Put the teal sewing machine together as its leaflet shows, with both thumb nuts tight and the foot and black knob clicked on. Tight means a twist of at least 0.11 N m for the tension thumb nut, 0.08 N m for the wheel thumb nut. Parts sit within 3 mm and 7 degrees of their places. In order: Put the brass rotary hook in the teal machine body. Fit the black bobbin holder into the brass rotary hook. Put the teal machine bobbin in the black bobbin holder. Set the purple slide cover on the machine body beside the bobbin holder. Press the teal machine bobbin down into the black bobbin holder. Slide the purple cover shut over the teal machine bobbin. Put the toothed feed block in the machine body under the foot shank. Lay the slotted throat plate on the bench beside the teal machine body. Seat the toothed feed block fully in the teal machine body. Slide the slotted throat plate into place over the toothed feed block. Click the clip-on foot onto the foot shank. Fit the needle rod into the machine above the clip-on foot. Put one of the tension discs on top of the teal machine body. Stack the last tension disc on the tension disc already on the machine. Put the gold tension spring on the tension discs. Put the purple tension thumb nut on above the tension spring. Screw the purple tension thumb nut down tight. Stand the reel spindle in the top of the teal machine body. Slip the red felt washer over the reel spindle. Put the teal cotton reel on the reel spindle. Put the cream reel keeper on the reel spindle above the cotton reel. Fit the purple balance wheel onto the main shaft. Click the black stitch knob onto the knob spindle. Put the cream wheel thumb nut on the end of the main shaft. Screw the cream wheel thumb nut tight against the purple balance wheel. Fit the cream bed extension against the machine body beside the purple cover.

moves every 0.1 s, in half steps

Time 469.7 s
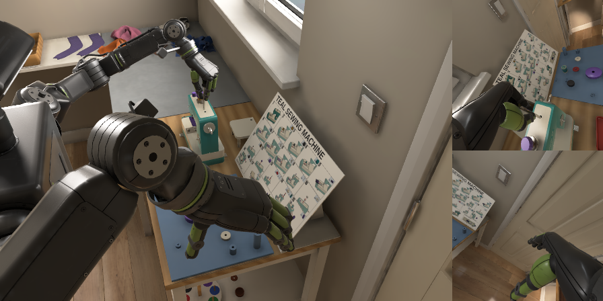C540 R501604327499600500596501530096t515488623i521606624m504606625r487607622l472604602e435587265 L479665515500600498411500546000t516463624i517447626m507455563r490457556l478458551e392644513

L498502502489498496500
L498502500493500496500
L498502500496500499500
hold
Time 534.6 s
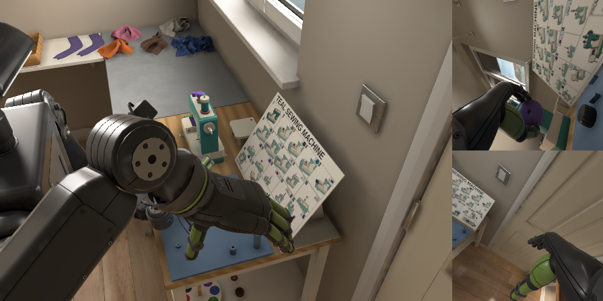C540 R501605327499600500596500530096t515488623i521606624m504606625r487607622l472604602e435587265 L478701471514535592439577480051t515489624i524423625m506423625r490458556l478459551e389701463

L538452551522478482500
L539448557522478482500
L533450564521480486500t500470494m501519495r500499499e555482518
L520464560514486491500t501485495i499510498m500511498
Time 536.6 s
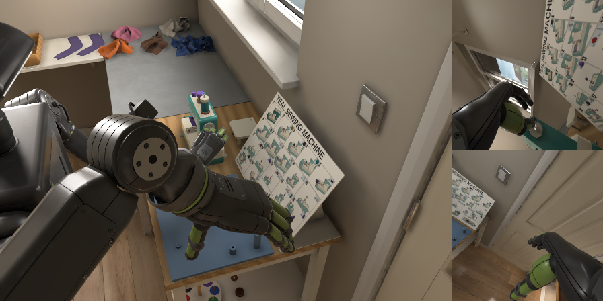C540 R501605327499600500596501530096t515488623i521606624m504606625r487607622l472604602e435587265 L490683480513539591437574477021t515472625i523435625m506435625r490460566l479461560e401697467

L505468513474520515500
L499472514476522515500
L492476517476522517500
L486480519474520517500
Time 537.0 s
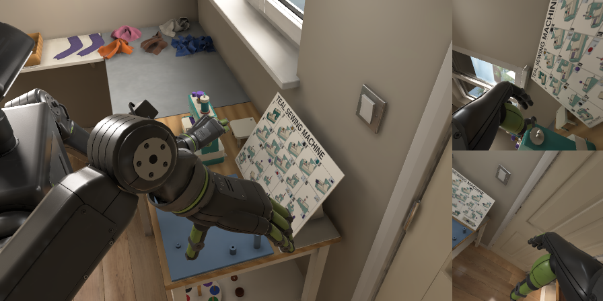C540 R501605327499600500596501530096t515488623i521606624m504606625r487607622l472604602e435587265 L490677483521559578423559475022t515472625i523435625m506435625r490460566l479461560e400695473

L482484519474520517500e485480540
L475490519474520517500
L469496520474520517500
L463502519474522517500
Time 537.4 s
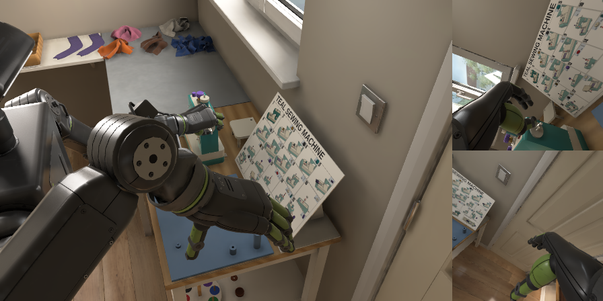C540 R501605327499600500596501530096t515488623i521606624m504606625r487607622l472604602e435587265 L486676486523574564414546477022t515472625i523435625m506435625r490460566l479461560e395690481

L457508519474522517500
L453512520476520517500
L447520519473520519500
L441526518473520519500
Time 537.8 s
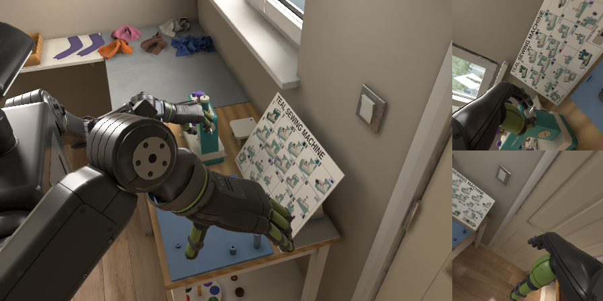C540 R501605327499600500596501530096t515488623i521606624m504606625r487607622l472604602e435587265 L474681490520588542405528486022t515472625i523435625m506435625r490460566l479461560e383685490

L435536517474520517500
L432544514474520517500
L428552513473520519500
L426558513474520517500
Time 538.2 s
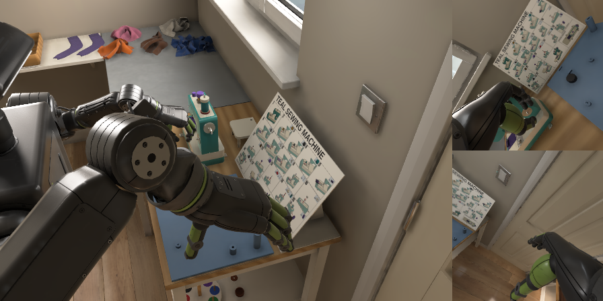C540 R500604327499600500596501530096t515488623i521606624m504606625r487607622l472604602e435587265 L458692493513597522401513497022t515472625i523435625m506435625r490460566l479461560e362678493

L424566510476520517500
L427572507478518516500
L436578505479516514500e446496468
L444576502481514514500e461500473
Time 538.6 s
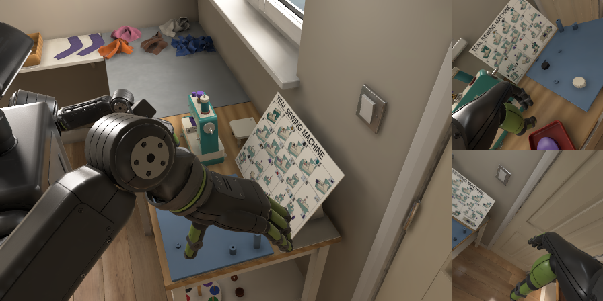C540 R500604327499600500596500530096t515488623i521606624m504606625r487607622l472604602e435587265 L443708493503600504400503509022t515472625i523435625m506435625r490460566l479461560e346675487

L463562500488510510500
L480544500493506505500
L492522500
L498506500
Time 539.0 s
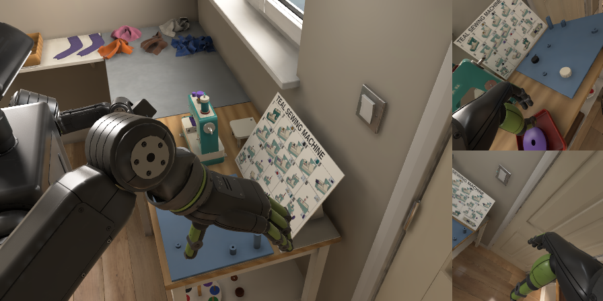C540 R500604327499600500596500530096t515488623i521606624m504606625r487607622l472604602e435587265 L439716493500600500401500513022t515472625i523435625m506435625r490460566l479461560e342675484

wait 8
L502500500
hold
hold
L502512502
